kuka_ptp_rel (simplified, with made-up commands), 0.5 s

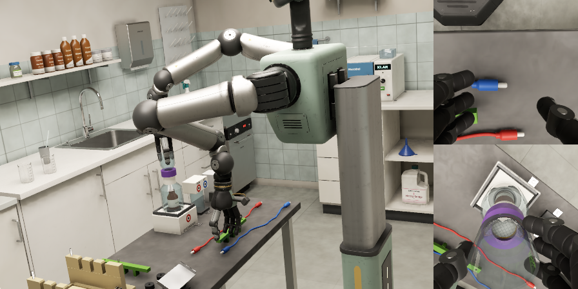R joints 113 -8 -134 64 -56 40 -145, 624 12 282, -1 -1 -100, 65 -76 0, 55, tips 0 -38 145, 23 25 147, 0 34 147, -23 25 147. L joints 85 25 -125 127 -70 -25 96, 313 163 82, 2 13 -99, 8 99 13, 61, tips 0 40 145, 23 -38 146, 0 -39 146, -23 -38 147. Torso joints 929. Base. Camera -561 1554 792, 51 -82 -24, -86 -50 -11

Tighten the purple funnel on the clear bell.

R: PTP_REL {A1 -0.21, A2 0.00, A3 -0.05, A4 -0.02, A5 0.11, A6 -0.16, A7 0.04}
R: GRIP(35.4)
R: SET_thumb({thumb_x 0.0, thumb_y 24.9, thumb_z -6.4})
R: SET_index({index_x 0.0, index_y -11.3, index_z -4.4})
R: SET_middle({middle_x 0.0, middle_y -13.1, middle_z -2.5})
R: SET_ring({ring_x 0.0, ring_y -10.5, ring_z -3.6})
L: GRIP(60.4)
